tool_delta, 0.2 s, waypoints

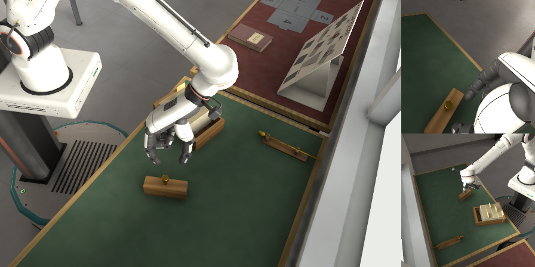R -41 677 434, 8 96 -28, -100 8 -2, 28, tips 22 32 177, 22 102 178, 9 62 105, -14 57 93, -30 56 84. Base. Camera 1567, 5 79 61, 100 -7 0

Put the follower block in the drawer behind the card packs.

R524510513489503509496t500503500i500496500m499500500r500500501l500500501 B500500500
